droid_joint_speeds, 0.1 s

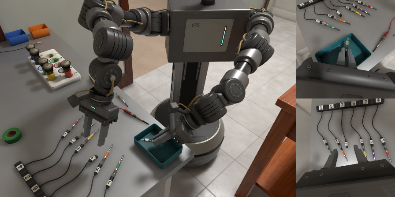R joints 123 36 -124 70 -76 6 157, 674 -460 96, 35 -25 -91, -59 -81 0, 50. L joints 101 -23 -141 32 12 45 -65, 645 -266 37, 4 -75 -66, -99 8 -14, 7. Torso joints 499. Camera 1113 -308 645, -74 2 -67, 3 100 0

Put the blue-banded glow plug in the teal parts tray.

[0.00, 0.00, 0.00, 0.00, 0.00, 0.00, 0.00, 0.54, -0.05, -0.01, -0.02, 0.02, 0.00, -0.05, -0.03, 1.00, 0.000]
